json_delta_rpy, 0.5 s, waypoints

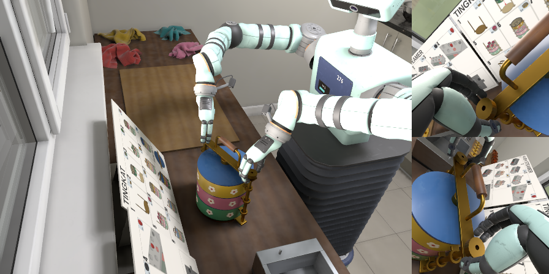R 549 71 213, -1 -1 -100, 32 95 -1, 35, tips 13 16 104, 18 63 105, 4 63 105. L 476 246 211, 0 -1 -100, -91 -42 1, 35, tips 13 -15 105, 18 -64 105, 4 -63 105. Base. Camera 777 778 796, -24 -75 -62, -96 26 5

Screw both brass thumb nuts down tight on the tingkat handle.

{"right": {"position": {"x": -0.4, "y": -1.1, "z": -0.9}, "rotation": {"roll": 0.6, "pitch": 0.0, "yaw": 31.2}, "thumb": {"thumb_x": 0.2, "thumb_y": 0.1, "thumb_z": 0.0}, "index": {"index_x": -0.1, "index_y": -0.1, "index_z": 0.0}, "middle": {"middle_x": -0.4, "middle_y": 0.5, "middle_z": 0.0}}, "left": {"position": {"x": 0.2, "y": 0.2, "z": 0.9}, "rotation": {"roll": 0.6, "pitch": -0.2, "yaw": 29.3}, "thumb": {"thumb_x": 0.4, "thumb_y": -0.2, "thumb_z": 0.0}, "index": {"index_x": -0.1, "index_y": -0.2, "index_z": 0.1}, "middle": {"middle_x": 0.0, "middle_y": -0.8, "middle_z": -0.2}}, "base": {"forward": 0.1, "left": -0.1, "turn_left": 0.0}}
